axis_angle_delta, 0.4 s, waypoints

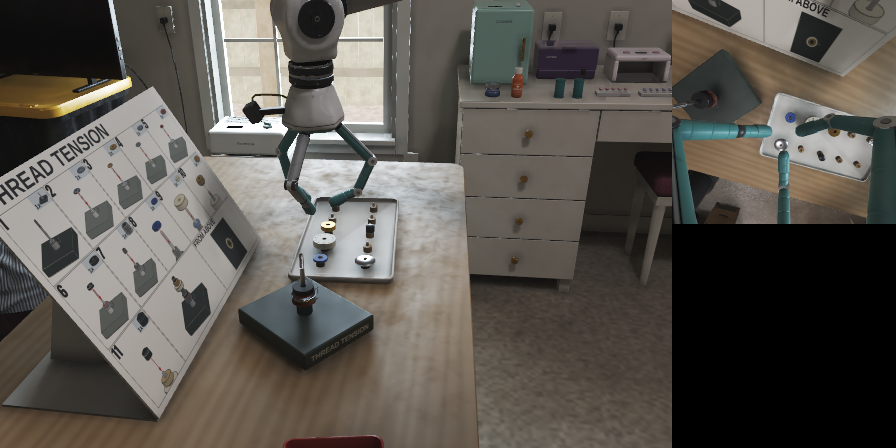R 600 -182 90, 1 0 -100, -2 -100 0, 35, tips 0 -24 167, 21 12 168, -20 11 167. Base. Camera 300 582 494, 30 -84 -45, -95 -32 -3

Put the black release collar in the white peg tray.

position: -2.8 12.9 2.8; rotation: 0.01 0.01 -1.00 21.3; gripper: 3.5; thumb: 0.0 0.0 0.0; index: -0.1 0.0 0.0; middle: 0.0 0.0 0.0
base: 0.0 0.0 0.0
